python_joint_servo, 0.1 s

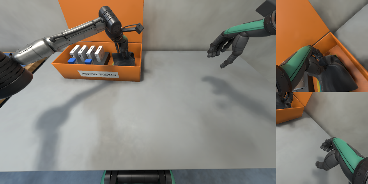R joints 91 82 -54 122 81 -78 31, 504 -299 162, -1 0 -100, 99 14 -1, 52, tips 14 14 124, 21 80 125, 4 80 125, -13 81 121, -28 83 109. L joints 100 28 -80 80 56 -72 50, 688 76 62, 0 1 -100, -100 7 0, 20, tips 15 -29 125, 21 -64 125, 4 -64 125, -13 -65 122, -28 -67 109. Torso joints 141. Base. Head 0 38. Camera 198 0 366, 59 0 -80, 0 -100 0
right.servo_j([1.585, 1.429, -0.944, 2.124, 1.408, -1.367, 0.548])
right.gripper.move(0.052)
right.move_thumb(0.014, 0.014, 0.124)
right.move_index(0.021, 0.080, 0.125)
right.move_middle(0.004, 0.080, 0.125)
right.move_ring(-0.013, 0.081, 0.121)
right.move_little(-0.028, 0.083, 0.109)
left.servo_j([1.742, 0.483, -1.394, 1.391, 0.969, -1.257, 0.872])
left.gripper.move(0.020)
left.move_thumb(0.015, -0.029, 0.125)
left.move_index(0.021, -0.064, 0.125)
left.move_middle(0.004, -0.064, 0.125)
left.move_ring(-0.013, -0.065, 0.122)
left.move_little(-0.028, -0.067, 0.109)
torso.move(0.141)
base.move(0.000, 0.000, 0.000)
head.move(-0.001, 0.665)

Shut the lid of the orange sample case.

right.gripper.move(0.051)
right.move_thumb(0.015, 0.013, 0.124)
right.move_middle(0.004, 0.081, 0.125)
left.servo_j([1.741, 0.481, -1.393, 1.385, 0.971, -1.253, 0.864])
left.gripper.move(0.024)
left.move_thumb(0.015, -0.027, 0.125)
left.move_index(0.021, -0.067, 0.125)
left.move_middle(0.004, -0.066, 0.125)
left.move_ring(-0.013, -0.067, 0.122)
left.move_little(-0.028, -0.068, 0.109)
head.move(0.001, 0.665)
